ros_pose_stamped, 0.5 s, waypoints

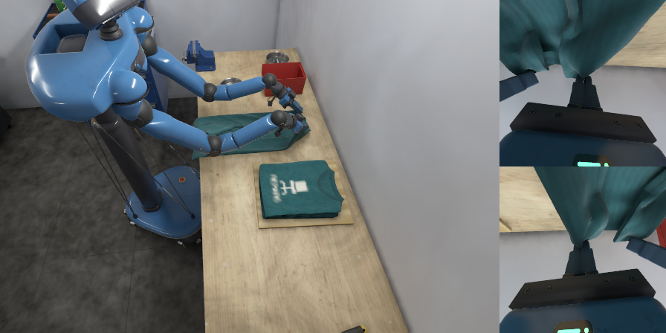R 801 -101 982, 73 29 -62, -37 93 0, 4. L 804 20 981, 71 -33 -62, 41 91 -1, 3. Base. Camera 352 -1018 1991, 11 57 -81, 99 -15 3
right_pose: {position: {x: 0.8007, y: -0.1008, z: 0.9822}, orientation: {x: -0.170, y: 0.883, z: 0.081, w: 0.430}}
right_gripper: {position: 0.0037}
left_pose: {position: {x: 0.8040, y: 0.0203, z: 0.9810}, orientation: {x: 0.188, y: 0.881, z: -0.095, w: 0.423}}
left_gripper: {position: 0.0034}
base: {forward: 0.0000, left: 0.0000, turn_left: 0.000}

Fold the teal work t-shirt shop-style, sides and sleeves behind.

right_pose: {position: {x: 0.7836, y: -0.0999, z: 1.0059}, orientation: {x: -0.167, y: 0.880, z: 0.082, w: 0.437}}
right_gripper: {position: 0.0000}
left_pose: {position: {x: 0.7872, y: 0.0219, z: 1.0056}, orientation: {x: 0.188, y: 0.875, z: -0.093, w: 0.435}}
left_gripper: {position: 0.0000}
base: {forward: -0.0001, left: 0.0000, turn_left: 0.000}
